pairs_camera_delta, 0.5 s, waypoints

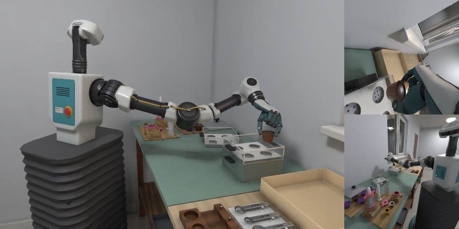R 394 75 1043, -18 97 -14, 74 4 -67, 30, tips 15 16 124, 15 77 125, 6 45 63, -10 43 56, -22 42 51. Base. Camera 521, -1 -97 -25

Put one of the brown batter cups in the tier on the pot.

position x=-2 y=+39 z=+8 rotation rx=+0.2 ry=-0.1 rz=+0.4 grip=-15 thumb thumb_x=+1 thumb_y=+9 thumb_z=-1 index index_x=+1 index_y=-9 index_z=-1 middle middle_x=+0 middle_y=+0 middle_z=+0 ring ring_x=+0 ring_y=+0 ring_z=+0 little little_x=+0 little_y=+0 little_z=+0 | base forward=+0 left=+0 turn_left=+0.0
